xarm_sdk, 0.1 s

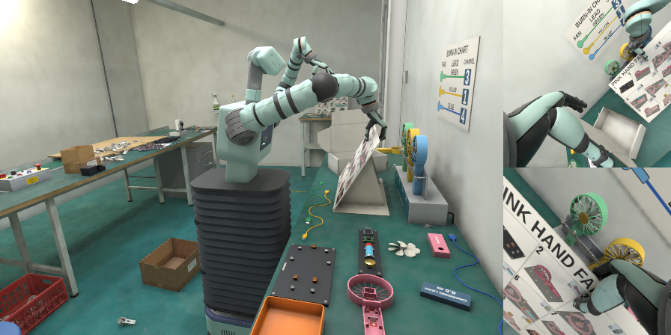R 531 33 230, -34 0 -94, 94 -2 -34, 18, tips 13 25 105, 18 56 105, 4 55 106. L 311 334 460, 0 0 -100, -100 0 0, 81, tips 13 10 103, 18 -89 104, 3 -90 105. Base. Camera 459 -1253 485, -31 91 -27, 95 30 -7
right.set_servo_cartesian([531.1, 32.6, 230.4, -160.0, 0.2, 89.1])
right.set_gripper_position(193)
right.move_thumb(12.6, 24.5, 104.8)
right.move_index(17.7, 55.7, 105.1)
right.move_middle(3.6, 55.0, 105.5)
left.set_servo_cartesian([311.0, 334.4, 460.5, 179.9, -0.1, -90.0])
left.set_gripper_position(850)
left.move_thumb(12.7, 10.3, 103.3)
left.move_index(17.8, -89.0, 104.3)
left.move_middle(3.5, -89.5, 105.2)
base.move(0.0, 0.0, 0.0)

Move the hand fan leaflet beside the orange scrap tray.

right.set_servo_cartesian([531.0, 32.6, 230.4, -160.0, 0.2, 89.1])
right.set_gripper_position(100)
right.move_thumb(12.6, 29.5, 104.8)
right.move_index(17.7, 51.7, 105.1)
right.move_middle(3.6, 49.0, 105.5)
base.move(0.1, 0.1, 0.0)
